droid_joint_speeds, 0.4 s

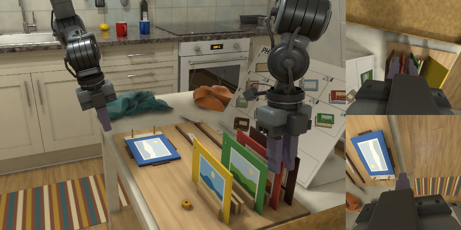R joints -15 -6 -23 105 11 -93 -9, 308 -39 907, -6 20 -98, 33 -92 -21, 0. L joints 65 39 -88 61 -62 -14 128, 578 356 943, 13 4 -99, 34 -94 0, 24. Torso joints 611. Base. Camera 1111 114 1283, -92 4 -40, 4 100 1

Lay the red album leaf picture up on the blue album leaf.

[0.00, 0.00, 0.00, 0.00, 0.00, 0.00, 0.00, 1.00, -0.09, -0.11, -0.03, -0.22, 0.14, 0.04, -0.10, 0.75, 0.000, 0.000, 0.000, 0.000]
